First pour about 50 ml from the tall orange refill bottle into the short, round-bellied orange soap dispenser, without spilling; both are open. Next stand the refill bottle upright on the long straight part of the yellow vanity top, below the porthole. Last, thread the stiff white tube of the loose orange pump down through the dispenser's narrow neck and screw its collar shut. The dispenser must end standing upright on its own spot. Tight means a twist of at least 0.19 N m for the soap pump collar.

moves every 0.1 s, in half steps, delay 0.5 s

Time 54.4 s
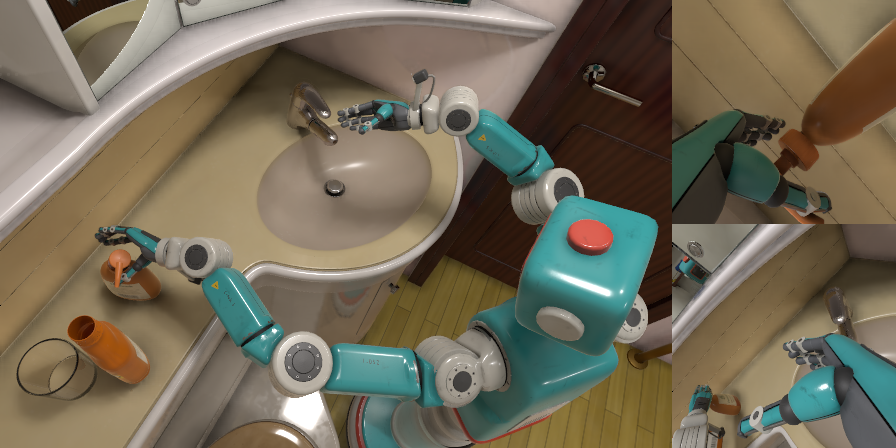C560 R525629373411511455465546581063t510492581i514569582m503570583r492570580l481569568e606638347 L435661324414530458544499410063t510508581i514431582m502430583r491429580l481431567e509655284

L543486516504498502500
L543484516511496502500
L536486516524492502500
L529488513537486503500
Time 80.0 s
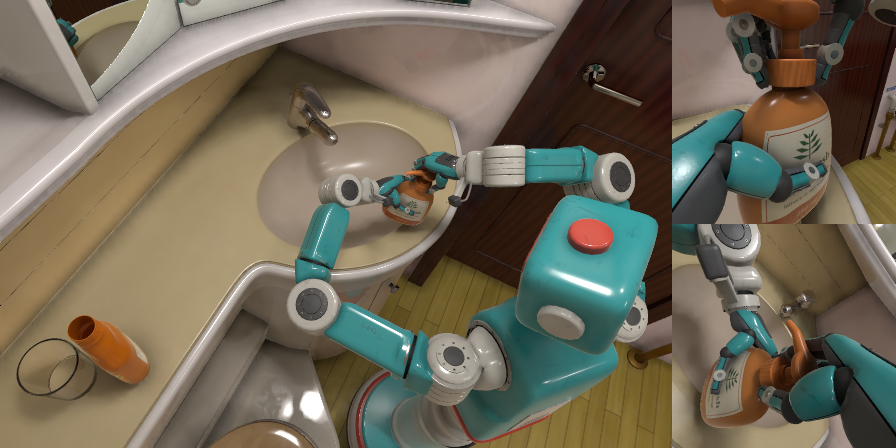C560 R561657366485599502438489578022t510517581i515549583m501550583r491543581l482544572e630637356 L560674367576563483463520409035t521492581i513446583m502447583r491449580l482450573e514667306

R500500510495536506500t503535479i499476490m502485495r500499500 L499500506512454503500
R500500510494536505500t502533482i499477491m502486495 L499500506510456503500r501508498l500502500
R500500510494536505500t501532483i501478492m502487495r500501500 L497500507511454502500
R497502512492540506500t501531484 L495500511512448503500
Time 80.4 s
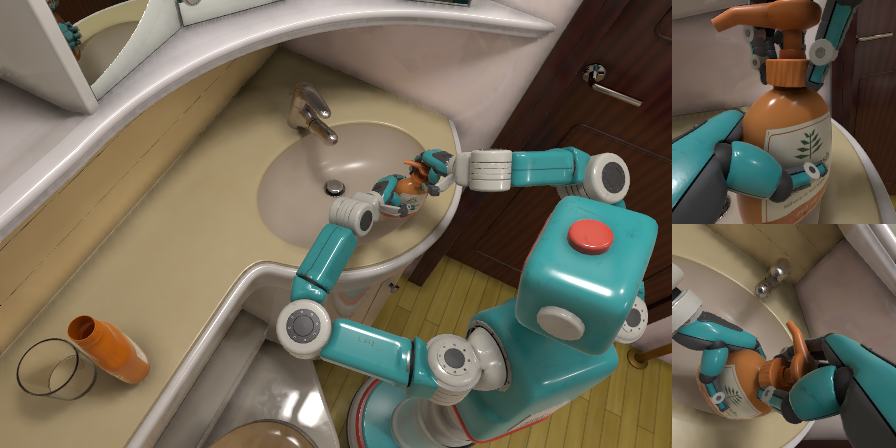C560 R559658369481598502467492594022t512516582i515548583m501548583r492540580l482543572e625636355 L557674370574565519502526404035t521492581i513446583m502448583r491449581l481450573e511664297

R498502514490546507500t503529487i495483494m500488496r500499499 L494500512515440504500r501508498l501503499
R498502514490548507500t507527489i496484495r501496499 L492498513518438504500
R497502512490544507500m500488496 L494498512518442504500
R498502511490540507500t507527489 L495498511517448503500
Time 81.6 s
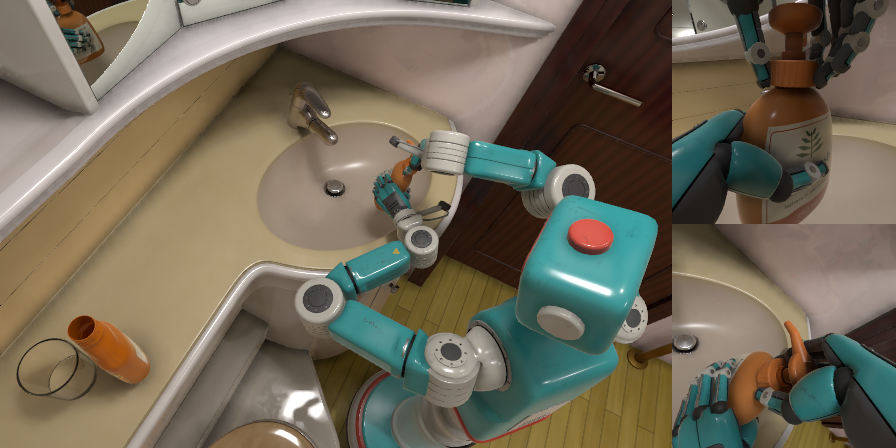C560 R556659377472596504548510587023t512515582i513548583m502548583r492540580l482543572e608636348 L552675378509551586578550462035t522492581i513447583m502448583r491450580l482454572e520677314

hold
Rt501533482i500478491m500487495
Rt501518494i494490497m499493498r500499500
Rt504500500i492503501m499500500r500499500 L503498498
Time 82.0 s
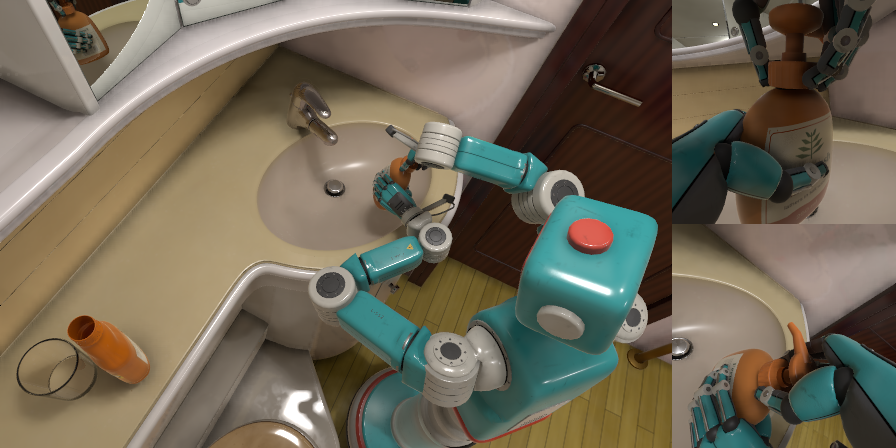C560 R556659378471595505558514580023t512515582i511548583m503548583r491539579l482543572e605637346 L551675379496547588582552476035t522492581i513447583m502449583r491451580l482454572e524679318

Rt505498500i493506501m499502500r500501500l500503500
Rt504496500i497505500m500504500r500504500l500505500
Rt502488499i499511499m500511499r500515500l499513500
Rt500486500i499514499m500512500r500523500l500513500
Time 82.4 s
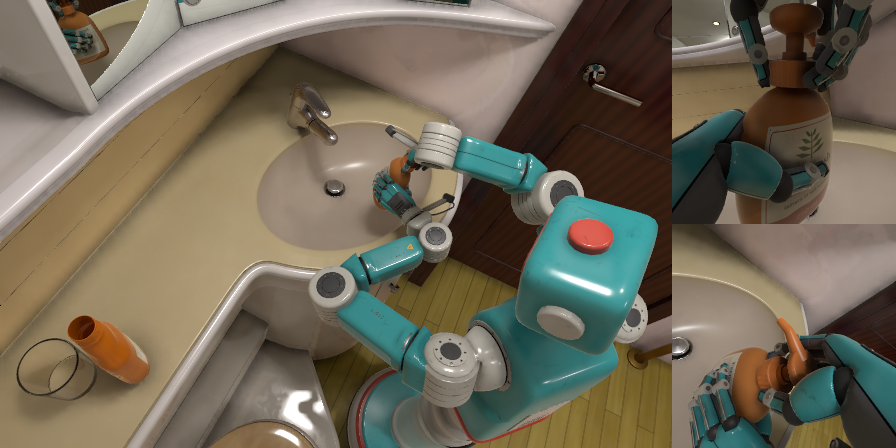C560 R556659378471595505558514580022t507515581i521545582m504549583r492540580l482543572e605637346 L551675379496547588583551476035t522492581i513447583m502449583r491451580l482454572e524679318

Rt498491500i500507500m500506500r500518500
Rt498497500i500501500r500508500l500506499 Lt496449463i500531487
R508494497t499501500i500497500r500501500
R510486497501498502500r500499500
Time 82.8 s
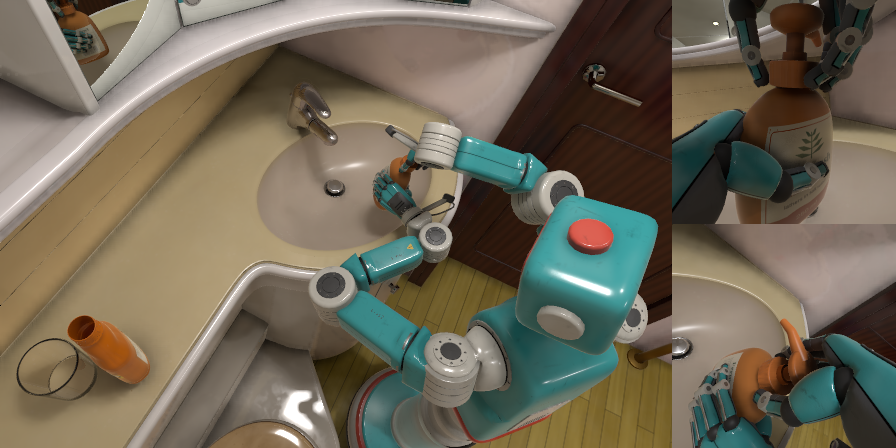C560 R556659378470595505558514580036t512509582i514554583m503555583r492545580l482550572e605637346 L551675379496547588582551476035t522492581i513447583m502449583r491451580l482454572e524679318

R515470497
R521452495
R521448492502494499500t499500500 L502498496498510501500
R516460488505482496500e516476491 L505496494493524500500
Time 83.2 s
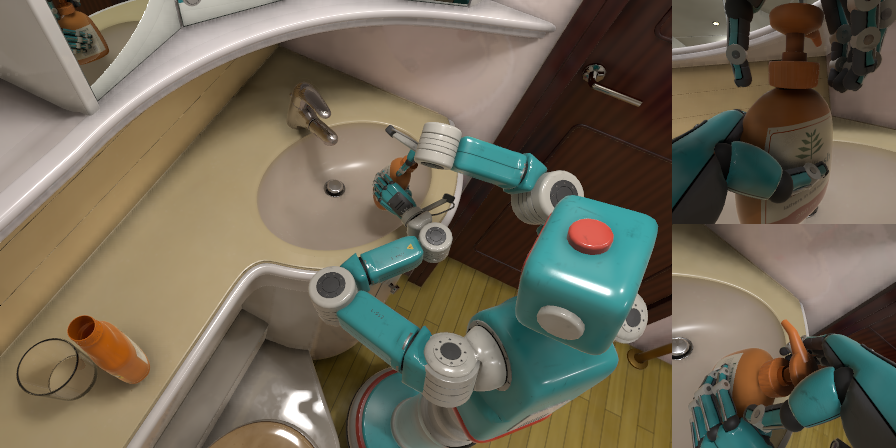C560 R556659378471595505558514580050t511501582i514561583m503561583r492562580l481561571e605637346 L551675379496547588582551476035t521493581i513447582m502449583r491451580l482454572e524679318

R512478486508472497500e527478503 L506496491490536500500
R509490486509468496500 L506496488489542498500
R508496487510464493500 L508496487486546498500
R507496485510458493500 L508496487483552497500e467466447
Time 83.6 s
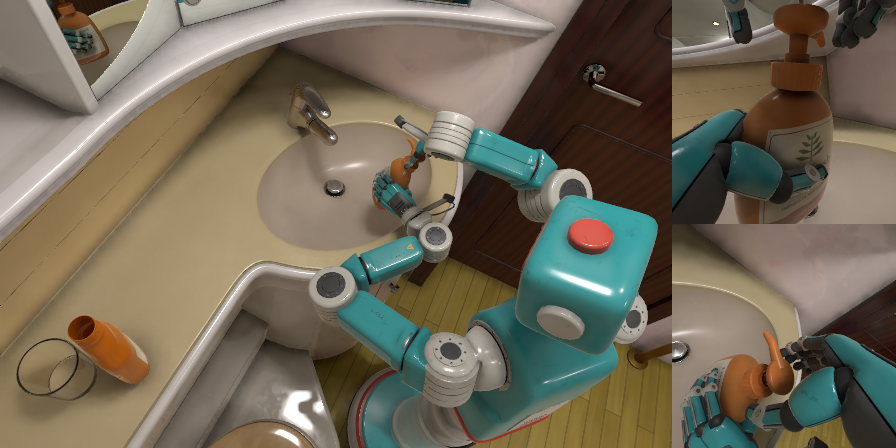C560 R559651377470595505556513582049t510501582i514560583m503561583r492561580l481561571e607633344 L551675379498547588582552474035t520493581i513447582m502449583r491450580l482454572e523679317

R507496483511454495500 L509496486483558497500e471462447
R507496483513450493500 L511496485483564497500e475462449
R507496483511450492500 L513496483483564497500
R505496484510454493500 L511494485485560496500
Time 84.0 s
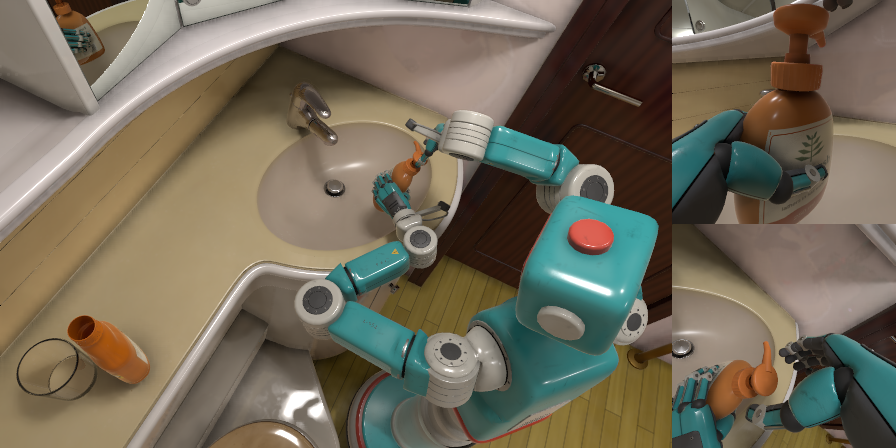C560 R560648375473596504537506593049t510501582i514560583m503561583r492561580l481561571e613629346 L553675377523555581571547448035t520493581i513447582m502449583r491450580l482454572e516676308

R507496485508458494500 L509494486488554497500
R507496485508460494500 L506494488489548495500
R507496485506464495500 L507496490490544497500
R505498486506466495500 L510496490490542497500
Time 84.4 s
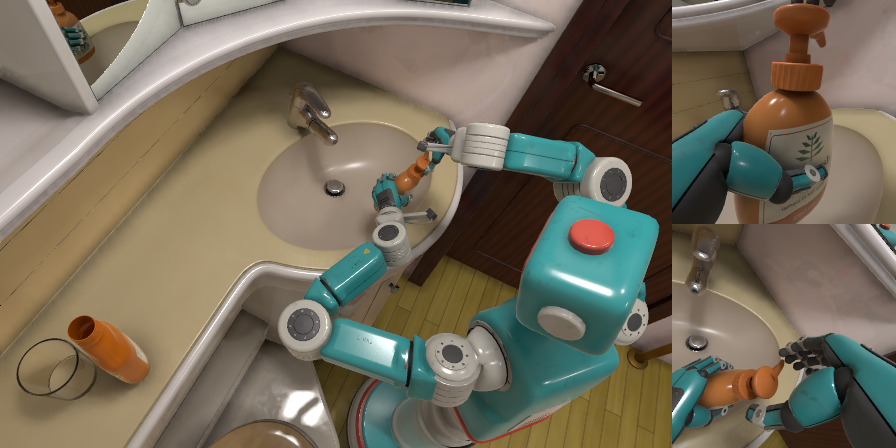C560 R561647372477597503503497600049t510501582i514560583m503561583r492561580l481561571e620628348 L555675374555563556542537417035t520493581i513447582m502449583r491450580l482454572e511668298

R506498488506464495500 L513496488490548497500
R505496486505458494500 L515494487490554497500
R507496485505458494500 L514494485492554496500
R507496485506462495500 L514496485492550496500
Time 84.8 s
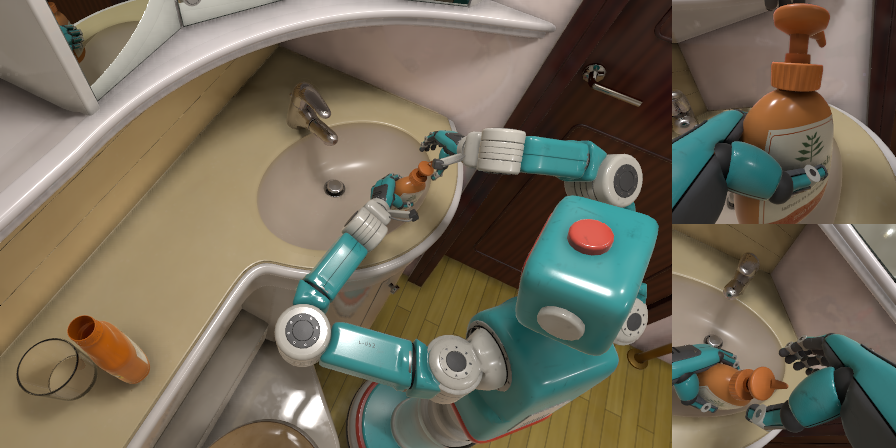C560 R562646369480598503474492596049t510501582i514560583m503561583r492561580l481561571e625629350 L557674371571565528511529405035t520493581i513447582m502449583r491450580l482454572e510662296

R505498486505466496500 L512496486492546496500
R506496488502468496500 L511496487493540497500
R506498491502478496500 L509496491496528498500
hold
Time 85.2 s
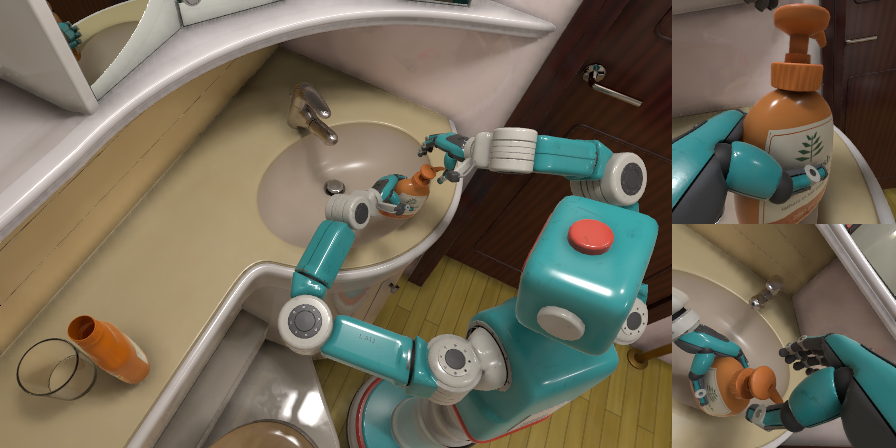C560 R562646367484599502447490584049t510501582i514560583m503561583r492561580l481561571e629631352 L559674368577564496477522405035t520493581i513447582m502449583r491450580l482454572e512665302

hold
R500500497 L500502497499498498500
R500504497 L499504498495494496500
R498518497
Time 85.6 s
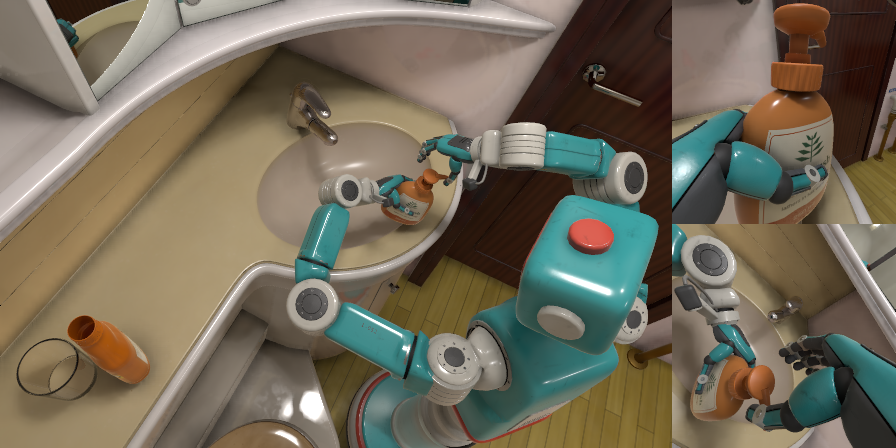C560 R563646365486599501430489571049t510501582i514560583m503561583r492561580l481561571e631632354 L560673366574561472452519414035t520493581i513447582m502449583r491450580l482454572e515667309

R499530498
R497538500501502502500
R497540500
R499536498
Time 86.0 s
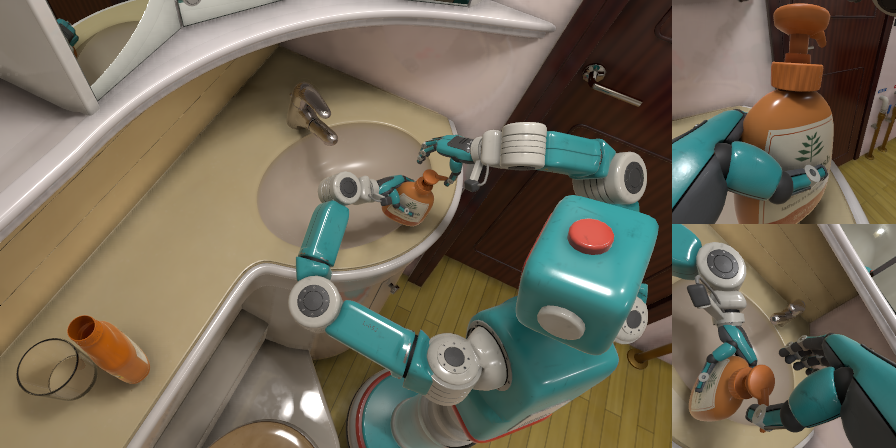C560 R563646364486599501430489570049t510501582i514560583m503561583r492561580l481561571e631632354 L560674366575559472453519414035t520493581i513447582m502449583r491450580l482454572e515668309

R500526497
R500514497
hold
hold
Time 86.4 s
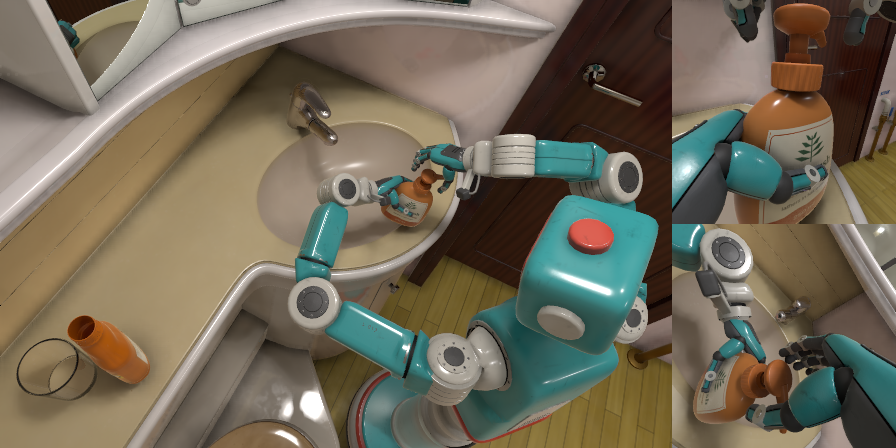C560 R561653365486599502430489571049t510501582i514560583m503561583r492561580l481561571e631635356 L560674366576559472454518413035t520493581i513447582m502449583r491450580l482454572e515668309

R503498498
Li500530488r500508498l499501500
hold
Rt500507500i500495500m499495499r500494500l501496501
